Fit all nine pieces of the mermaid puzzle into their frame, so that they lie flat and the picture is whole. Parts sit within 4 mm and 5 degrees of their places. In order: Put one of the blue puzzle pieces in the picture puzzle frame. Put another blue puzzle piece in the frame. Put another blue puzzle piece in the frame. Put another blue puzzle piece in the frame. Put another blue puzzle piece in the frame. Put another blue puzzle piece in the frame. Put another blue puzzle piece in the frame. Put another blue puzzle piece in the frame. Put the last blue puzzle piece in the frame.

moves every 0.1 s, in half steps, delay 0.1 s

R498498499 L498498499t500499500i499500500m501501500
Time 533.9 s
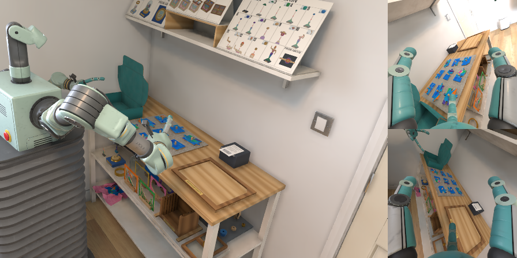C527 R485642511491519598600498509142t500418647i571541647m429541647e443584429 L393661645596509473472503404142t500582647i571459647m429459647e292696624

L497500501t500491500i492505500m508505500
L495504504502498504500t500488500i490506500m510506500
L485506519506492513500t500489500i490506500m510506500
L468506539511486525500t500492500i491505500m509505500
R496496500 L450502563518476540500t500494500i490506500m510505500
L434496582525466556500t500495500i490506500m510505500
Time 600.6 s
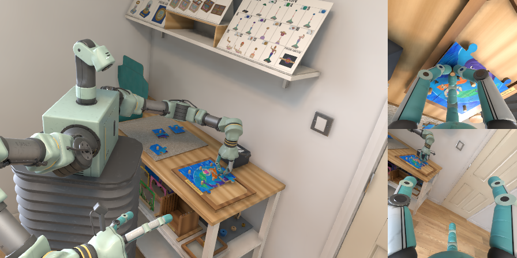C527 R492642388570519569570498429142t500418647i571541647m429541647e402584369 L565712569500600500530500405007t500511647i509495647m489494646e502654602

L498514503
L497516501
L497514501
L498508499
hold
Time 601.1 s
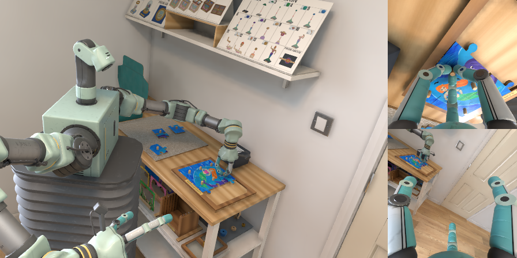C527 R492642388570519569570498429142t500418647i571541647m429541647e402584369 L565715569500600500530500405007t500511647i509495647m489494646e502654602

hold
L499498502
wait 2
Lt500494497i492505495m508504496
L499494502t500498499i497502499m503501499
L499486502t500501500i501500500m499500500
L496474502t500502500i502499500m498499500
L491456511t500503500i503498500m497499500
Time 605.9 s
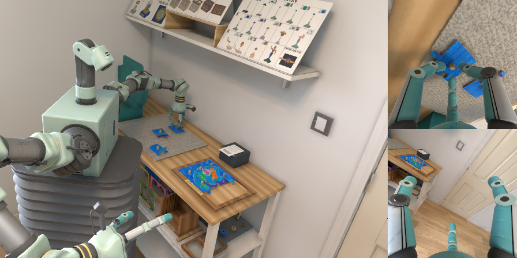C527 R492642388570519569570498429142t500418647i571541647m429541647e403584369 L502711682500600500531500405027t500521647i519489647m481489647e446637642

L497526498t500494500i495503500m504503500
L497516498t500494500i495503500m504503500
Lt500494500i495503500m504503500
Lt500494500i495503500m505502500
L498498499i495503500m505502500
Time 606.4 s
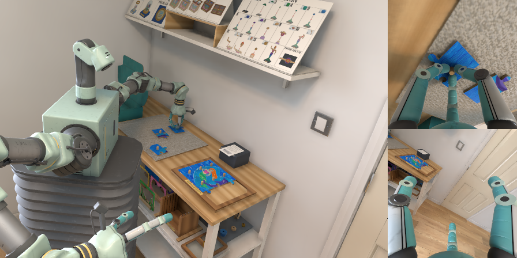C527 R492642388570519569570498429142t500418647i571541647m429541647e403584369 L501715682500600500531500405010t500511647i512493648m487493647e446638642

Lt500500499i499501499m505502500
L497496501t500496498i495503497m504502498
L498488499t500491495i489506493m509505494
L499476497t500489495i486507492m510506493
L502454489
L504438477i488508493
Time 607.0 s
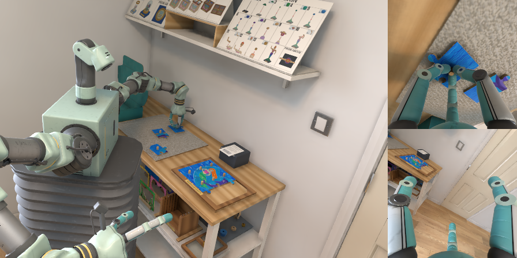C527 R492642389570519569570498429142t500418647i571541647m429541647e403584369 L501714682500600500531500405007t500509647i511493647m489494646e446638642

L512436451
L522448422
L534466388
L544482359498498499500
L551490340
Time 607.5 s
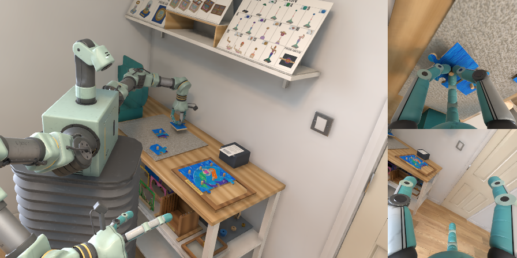C527 R492642388570519569570498429142t500418647i571541647m429541647e403584369 L505705673500600500531500405007t500509646i511494647m489494646e442634643

L552494329
L554496326500498500500
L552496325500498500500
L554498326500496500500
L554496326
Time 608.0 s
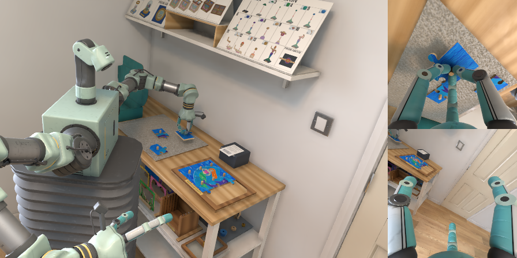C527 R492642388570519569570498429142t500418647i571541647m429541647e403584369 L515704641500600500532500405006t500509646i511494647m489494646e445635642

L554496326
L554496326498498499500
L552496325
L552496325497498501500
L553498323
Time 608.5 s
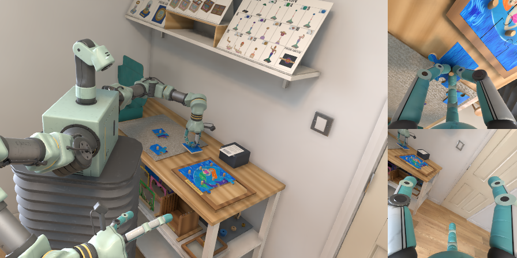C527 R492642388570519569570498429142t500418647i571541647m429541647e403584369 L526704608500600500534500406006t500509646i511494647m489494646e462643637

L555496324500498500500
L554498326500498500500
L554496326
L554496326498496499500
L554496326
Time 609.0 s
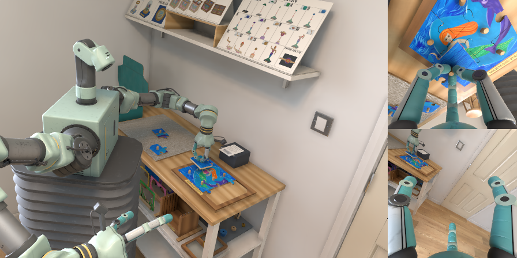C527 R492642388570519569570498429142t500418647i571541647m429541647e402584369 L538704572500600500535500406006t500509646i511494647m489494646e490650618

L553496328
L551498331501498498500
L547498347
L540500366501498498500e568492382
L530508400
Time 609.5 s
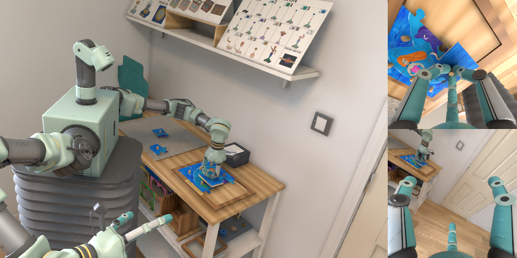C527 R492642388570519569570498429142t500418647i571541647m429541647e402584369 L548704542500600500537500407006t500509646i511494647m489494646e505652598

L520518433
L510528462
L503536483
L500532496
L500526500
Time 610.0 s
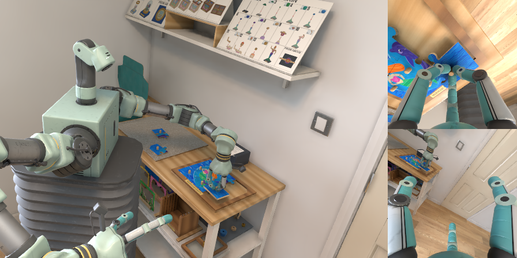C527 R492642388570519569570498429142t500418647i571541647m429541647e402583369 L552708528500600500537500407006t500509646i511494647m489494646e511653586

hold
hold
hold
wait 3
L497498505t500492496i487507493m511506494
hold
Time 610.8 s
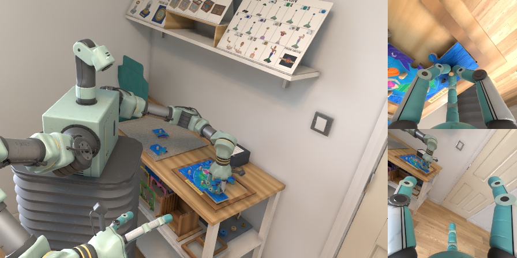C527 R492642388570519569570498429142t500418647i571541647m429541647e402584369 L553711528500600500537500407006t500509646i511494647m489494646e511655585

hold
hold
hold
L497498501501496498500
L498498499501492498500
L498500499501492498500e504492498
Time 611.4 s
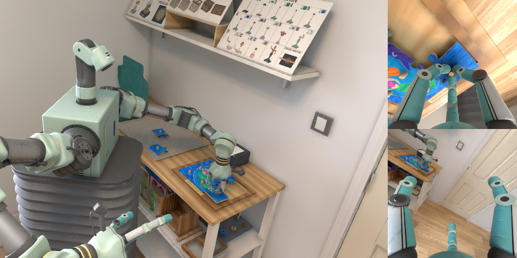C527 R492642388570519569570498429142t500418647i571541647m429541647e402584369 L552711529501600500538500408006t500509647i511494647m489494646e511655586

L498502499501494498500e504490498
L499506502e503492499
L499512502
L497514501
L497514501
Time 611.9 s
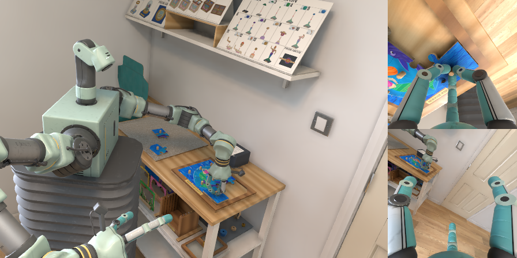C527 R492642388570519569570498429142t500418647i571541647m429541647e402584369 L553713528502600501541500409006t500509647i511494647m489494646e511654586

hold
hold
hold
hold
Lt500494497i490505495m508504495
L496494502t500498499i497502498m503502498
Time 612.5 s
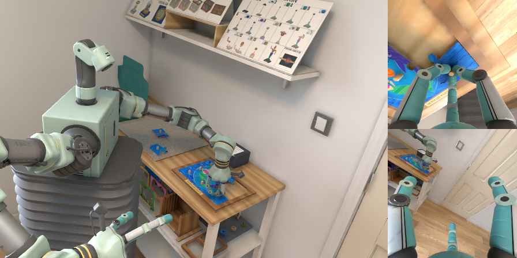C527 R492642388570519569570498429142t500418647i571541647m429541647e402584369 L552714528501600501541500409007t500509647i511493647m489494646e511655585

L498486503t500501500i501500500m499500500
L497474505t500502500i502499500m498499500
L493456512t500503500i503498500m497498500
L485446526t500504500i503498500m497498500
L470450552t500512500i509495500m491495500
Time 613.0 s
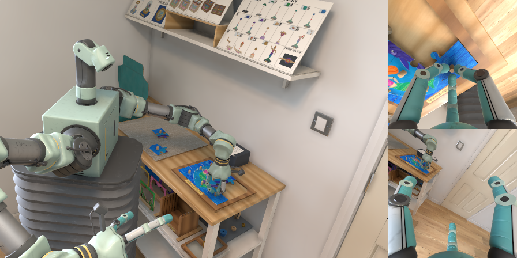C527 R492642388570519569570498429142t500418647i571541647m429541647e402584369 L552711529502600501541500409013t500512647i514492647m487492646e511653586

L455464582i507496500m493496500
L439480615
L424488641
L415494656499500502500e400498638
L410496665e383496638
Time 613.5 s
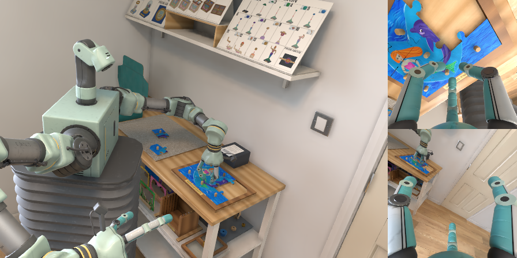C527 R492642388570519569570498429142t500418647i571541647m429541647e402584369 L541705550502600501541500409031t500524647i521488647m479488646e500649608

L409498667i500500499e374488631
L408498668
L408498668
L408498668
L408498668
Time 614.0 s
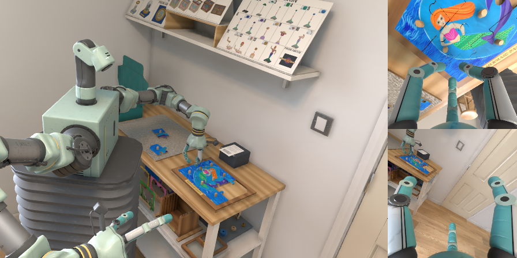C527 R492642388570519569570498429142t500418647i571541647m429541647e402584369 L525705578501600500541500409031t500524647i521488646m479488646e479646627

L409498667
L407498666
L409498667499500502500
L408498668
L408498668
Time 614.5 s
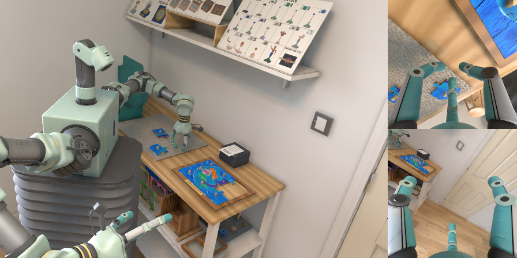C527 R492642388570519569570498429142t500418647i571541647m429541647e403584369 L508705610501600500541500409031t500524647i521488646m479488646e449637642

L408498668
L407496666
L409496667
L411498663
L419504649e441472494
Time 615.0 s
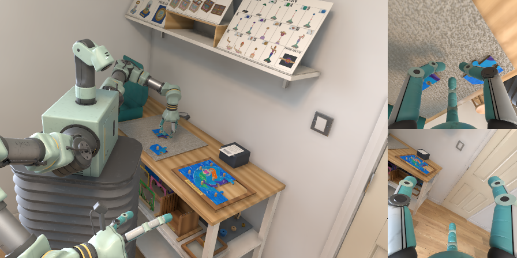C527 R492642388570519569570498429142t500418647i571541647m429541647e403584369 L489706644500600499541499409031t500524647i521488646m479488646e423623644

L429510628e459484495
L447516596502500501500e480498498
L461520568
L478518538
L487514518
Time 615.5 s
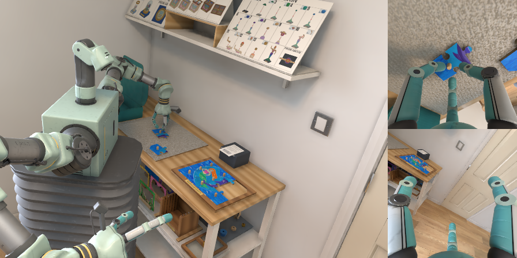C527 R492642388570519569570498429142t500418647i571541647m429541647e403584369 L479708663500600500541500409031t500524647i521488646m479488646e418621643

hold
hold
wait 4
L499498497
hold
hold
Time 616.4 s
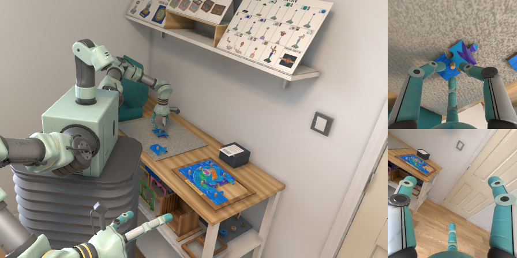C527 R492642388570519569570498429142t500418647i571541647m429541647e403584369 L479710664500600500541500409031t500524647i521488646m479488646e418622643

hold
hold
L497510498t500495500i496502500m504502500
L498524496
L498530496t500495500m504502500
L498526499t500494500i496502500m504502500
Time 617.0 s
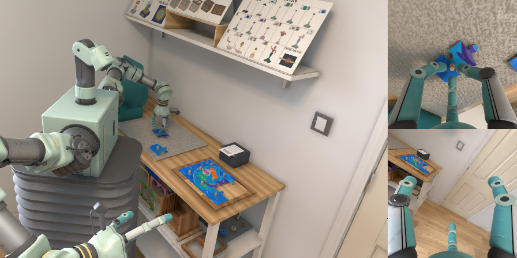C527 R492642388570519569570498429142t500418647i571541647m429541647e403584369 L479712664500600500541500409024t500519647i518489646m482490646e419622643

L497516501t500495500i496502500m504502500
Lt500495500i496502500m504503500
Lt500494500i496503500m504503500
Lt500495500i496503500m504503500
Lt500494500i496503500m504502500
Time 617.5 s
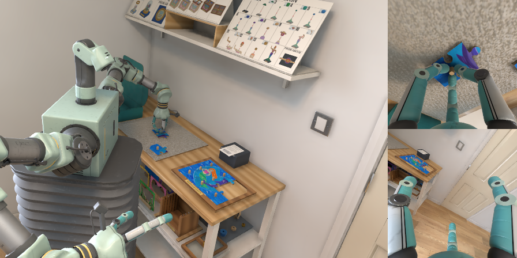C527 R492642388570519569570498429142t500418647i571541647m429541647e403584369 L479715664500600500541500409011t500512647i513492647m487493647e420623643

L498496499t500500499i501500500m505502500
L498488499t500496498i496502498m504502498
L499476497t500492495i490506494m509505494
L505456491498494499500t500490495i487507493m510506493
L511440481500486500500
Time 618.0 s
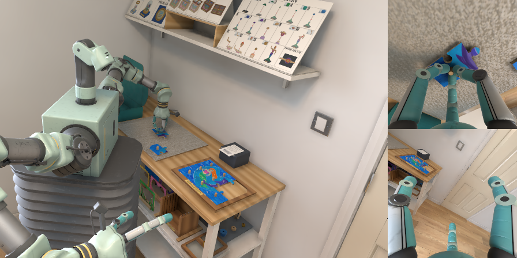C527 R492642389570519569570498429142t500418647i571541647m429541647e403584369 L479713663500600500541500409007t500509646i512493646m490494646e419622643

L527438458500468500500
L544448431500450500500t500492496i489507494
L567466400500428500500
L583482375500408500500
L595490359500394500500t500491496i488507493m510506494
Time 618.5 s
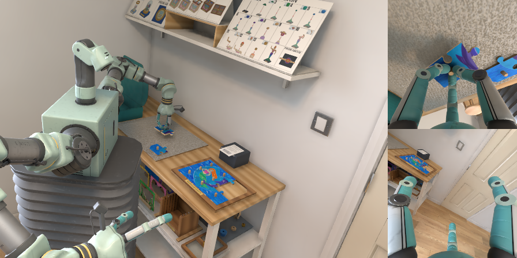C527 R492642388570519569570498429142t500418647i571541647m429541647e403584369 L486704653500600500564500423007t500509646i512493646m490494646e420621643

L603496349500388500500t500490495i486508492m512507493
L605496346500384500500t500489494i485509491m513508492
L606496344498384499500m514508491
L604496343498382499500t500489494i485509491e636558481
L604496343498382499500e642556469
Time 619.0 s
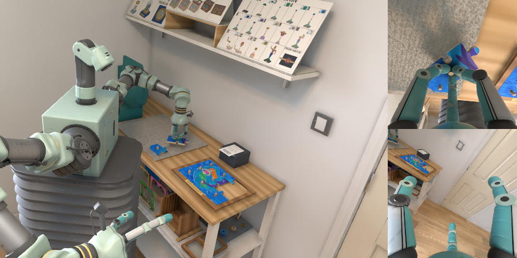C527 R492642388570519569570498429142t500418647i571541647m429541647e403584369 L506704625500600500599500486006t500509646i512493646m490494646e437631644

L604496343500382500500e649556457
L606494344500384500500
L606496344500384500500
L606496344500382500500
L603498345500382500500
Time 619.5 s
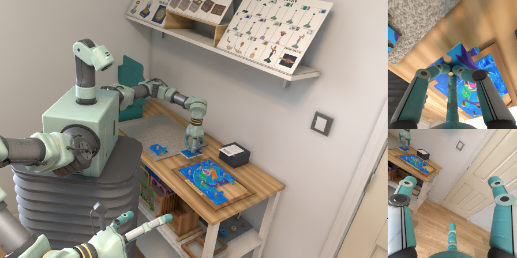C527 R492642388570519569570498429142t500418647i571541647m429541647e403584369 L529704592500600500577500564006t500509646i512493646m490494646e471644633

L603496345500382500500
L603496345500384500500
L604496343500384500500
L603498345500384500500e622514356
L601498348501386498500e610498353
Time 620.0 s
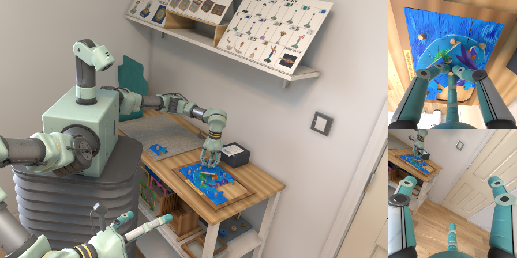C527 R492642388570519569570498429142t500418647i571541647m429541647e402584369 L548704566500600500518500598006t500509646i512493646m490494646e493651615

L590498363501396498500e593484362
L579500382499410497500e577480374
L558508411499432497500e551488403
L541518441499452497500e536496426
L522528466499472497500
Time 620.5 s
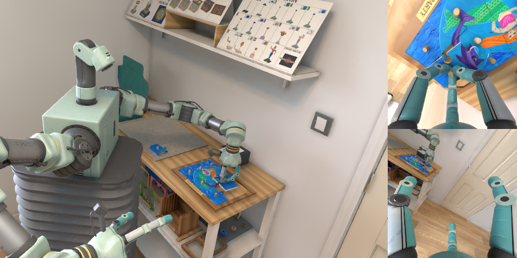C527 R492642388570519569570498429142t500418647i571541647m429541647e402584369 L564705542500600500458500591006t500509646i512493646m490494646e510650590

L511534485t501493497i488507494m510505495
L502532497
L499524502
Li488507493
L497506501
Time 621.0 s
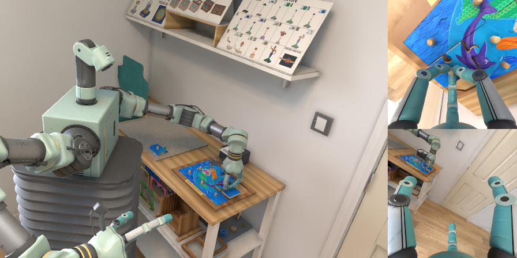C527 R492642388570519569570498429142t500418647i571541647m429541647e402584369 L566711539500600500450500587007t500509647i512493647m490494646e512652585

L497500501500500500500
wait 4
L498496503
hold
L497496505
hold
L498498503
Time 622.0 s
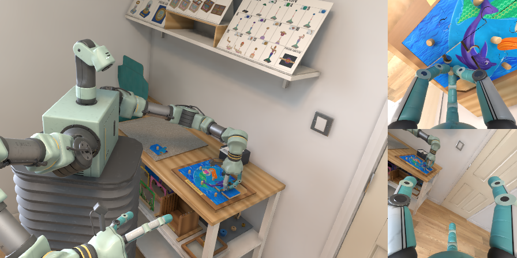C527 R492642388570519569570498429142t500418647i571541647m429541647e402584369 L566711539500600500450500587006t500509647i512493647m490494646e512653585

hold
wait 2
L497498505501500503500
L498498508501500505500
L498500508
L499502506
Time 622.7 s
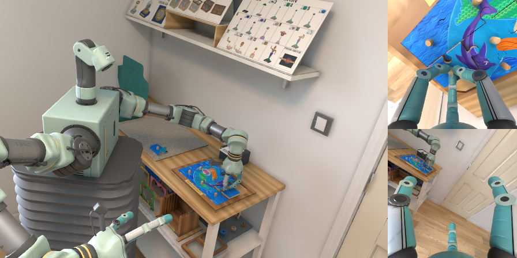C527 R492642388570519569570498429142t500418647i571541647m429541647e402584369 L566711539499600500450499587006t500509647i512493647m490494646e512652585

L498508503
L499514502
L497516501
L498514499
hold
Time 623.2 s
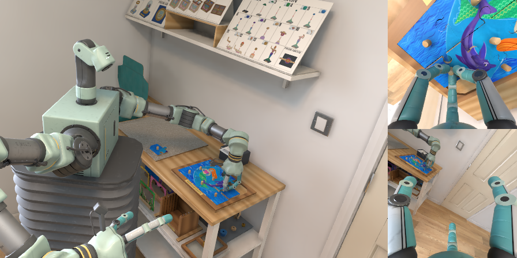C527 R492642388570519569570498429142t500418647i571541647m429541647e402584369 L566713540498600501450498587006t500509647i512493647m490494646e512653584

L499504502
hold
hold
hold
Lt501494497i491505495m508503496
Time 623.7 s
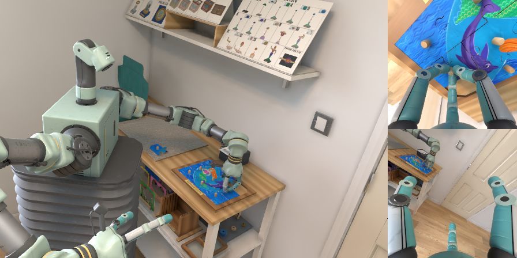C527 R492642388570519569570498429142t500418647i571541647m429541647e402584369 L566715540498600501450498587007t500509647i512493647m490494646e512654583

L497494501t500498499i497502499m503501499
L497484501t500501500i501500500m499500500
L496472502t500502500i502499500m498499500
L490456510t500503500i503499500m497498500
L479444520t500504500i503498500m496498500
L457448538t500513500i509495500m491495500
L435462557i506496500
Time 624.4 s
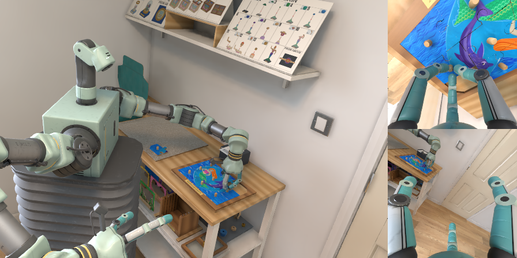C527 R492642388570519569570498429142t500418647i571541647m429541647e402584369 L565708541498600501450498587015t500514647i515491647m486492647e511650588

L410480580
L390490598
L377496609
L370498614
L369498616498500499500
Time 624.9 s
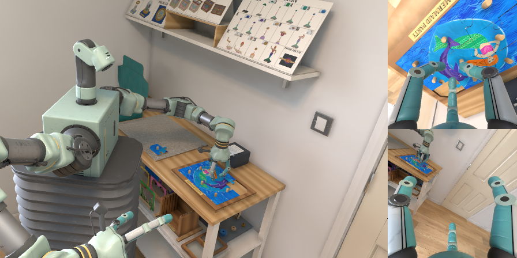C527 R492642388570519569570498429142t500418647i571541647m429541647e402584369 L547705557499600501450499587032t500524647i521488647m479488647e497650610

L368498618
L368498618
L368498618
L366498617
L366498617
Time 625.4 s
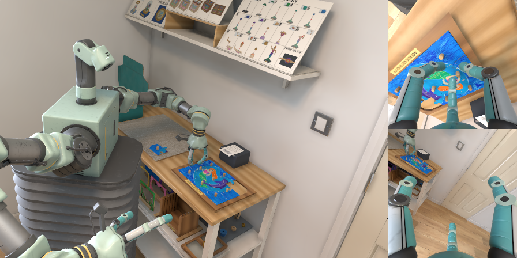C527 R492642388570519569570498429142t500418647i571541647m429541647e402584369 L522705579500600500450500587032t500524647i521488647m479488647e471647632

L367496615500502500500
L369498616
L370498614
L371500612500500500500
L382504601
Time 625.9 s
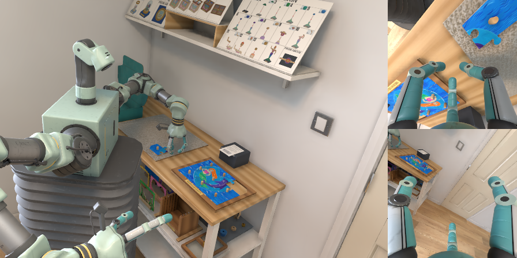C527 R492642388570519569570498429142t500418647i571541647m429541647e403584369 L500705599500600500451500587032t500524647i521488647m479488647e446637642

L398508589
L423514566
L445520547
L468518528
L483514513
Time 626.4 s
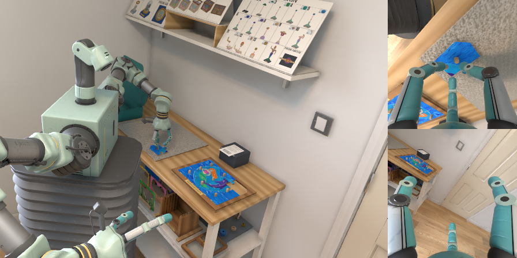C527 R492642388570519569570498429142t500418647i571541647m429541647e403584369 L481708614500600500451500587032t500524647i521488647m479488647e424621643

hold
L497504501
hold
hold
hold
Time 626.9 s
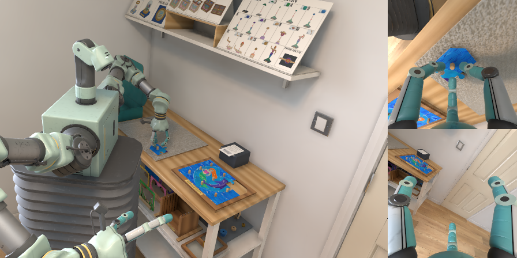C527 R492642388570519569570498429142t500418647i571541647m429541647e403584369 L479710616500600500451500587032t500524647i521488647m479488647e423620643

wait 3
L498498499
hold
hold
L498512499t500494500i495503500m505502500
L498524499499500497500
L498530499t500494500i495503500m505502500
L500526500t500494500i494503500m505503500
L499518502t500494500i495503500m505503500
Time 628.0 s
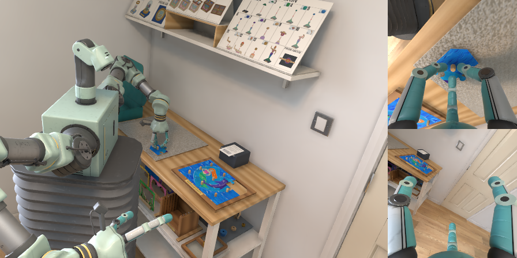C527 R492642388570519569570498429142t500418647i571541647m429541647e403584369 L480713616500600500451500587022t500519647i517490647m483490647e424621643

Lt500494500i495503500m505503500
Lt500494499i494504499m505503499
Lt500494499i494503499m505503499
L498498499t500498499i498501499m501501499
L498496499t500495497i493504495m507504496
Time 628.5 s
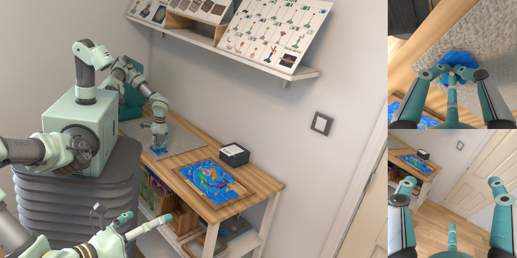C527 R492642388570519569570498429142t500418647i571541647m429541647e403584369 L480715616501600500451501587008t500511647i510494648m489493647e424622644

L498488499t500490495i487508492m512507493
L498476499t500487493i484510489m516509490
L505456496500506500500t500488494i485509491m515509491
L513440489500514500500
L532438477500532500500
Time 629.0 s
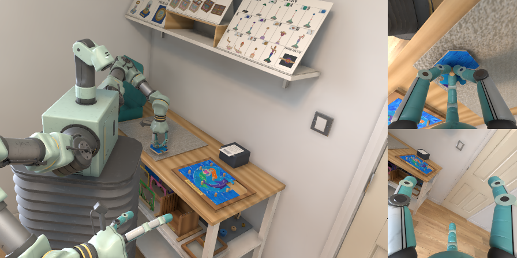C527 R492642388570519569570498429142t500418647i571541647m429541647e403584369 L480712616501600500452501587006t500510646i509494646m489494646e424621643

L553448464500550500500
L579466446500574500500
L598482434500592500500
L610492425500604500500
L618496420500610500500e639598479
